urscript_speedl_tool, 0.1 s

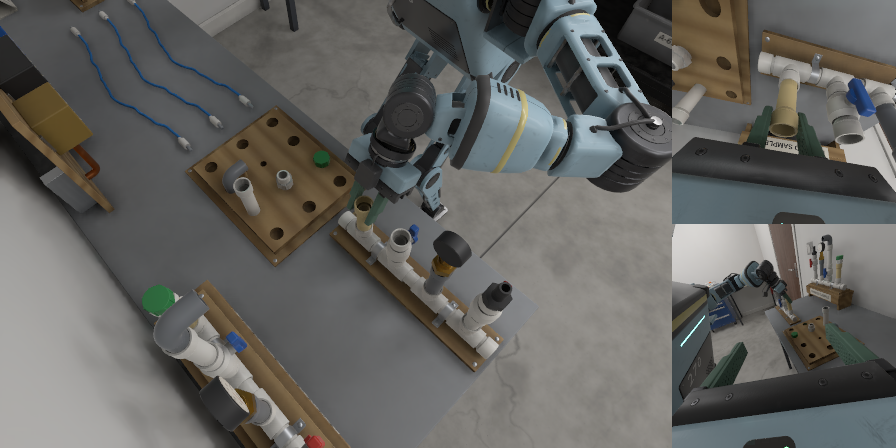R -219 490 871, 43 18 -88, -90 1 -44, 110. L 15 646 350, -32 90 -30, 69 0 -73, 33. Base. Camera 1637, -4 89 45, 100 5 0

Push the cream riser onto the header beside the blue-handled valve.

speedl(in_tool([0.000, 0.000, 0.000, 0.00, 0.00, 0.00]), a=5) # right
rq_move(0) # right
speedl(in_tool([0.026, 0.001, 0.054, 0.00, 0.04, 0.00]), a=5) # left
rq_move(254) # left
set_base([0.000, 0.000, 0.00])
